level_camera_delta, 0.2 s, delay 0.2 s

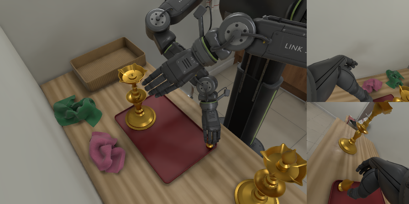R 171 755 487, 0 100 0, 10 0 -99, 50, tips 13 8 105, 17 70 106, 3 71 105, -10 71 102, -23 73 91. L -10 377 425, -43 76 48, 75 0 66, 81, tips 13 10 103, 18 -89 104, 3 -90 105, -11 -90 102, -24 -88 86. Base. Camera 1696, -6 75 66, 100 8 0

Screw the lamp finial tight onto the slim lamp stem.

R500529500500500500493t500504500i500498500m500498500r500498500l500497500 L500500500500500500500t500500500 B500500500
